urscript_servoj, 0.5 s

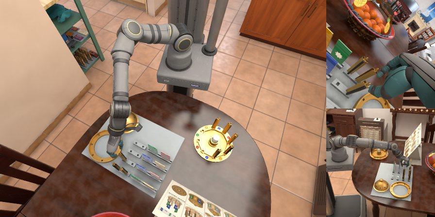R joints 58 62 64 84 -85 40 47, 614 -159 175, 0 -1 -100, 96 -28 0, 13, tips 13 22 104, 13 58 105, 5 36 62. Torso joints 581. Base. Camera 776 93 918, -48 -13 -87, -22 97 -2
servoj([1.0082, 1.0801, 1.1089, 1.4716, -1.4898, 0.7012, 0.8132])
rq_move(215)
set_thumb([0.013, 0.022, 0.104])
set_index([0.013, 0.058, 0.105])
set_middle([0.005, 0.036, 0.062])
set_torso([0.581])
set_base([0.000, 0.000, 0.0000])

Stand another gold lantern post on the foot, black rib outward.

servoj([0.9932, 1.1058, 1.0719, 1.4726, -1.5258, 0.6668, 0.8469])
rq_move(213)
set_thumb([0.013, 0.021, 0.104])
set_index([0.012, 0.058, 0.105])
